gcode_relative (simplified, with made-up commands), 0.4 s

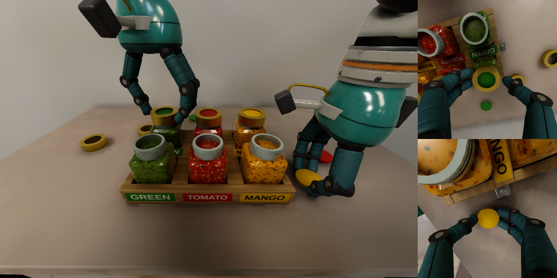R 347 -165 16, 1 -1 -100, 96 -29 1, 33, tips 0 -25 145, 12 25 146, -12 25 146. L 429 80 96, -1 0 -100, 29 96 0, 53, tips 0 36 145, 12 -35 147, -12 -35 146. Base. Head 0 35. Camera 196 0 194, 82 0 -57, 0 -100 0

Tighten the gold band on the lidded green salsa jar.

T1 G91 G1 X0.0 Y0.0 Z0.0 A0.0 B0.0 C0.0 S17.8
T2 G91 G1 X-0.4 Y0.1 Z0.4 A0.0 B0.0 C-0.9 S29.2
T2 M100 (thumb) 0.0 -7.9 0.7
T2 M100 (index) 0.0 8.5 0.0
T2 M100 (middle) 0.0 8.5 0.0
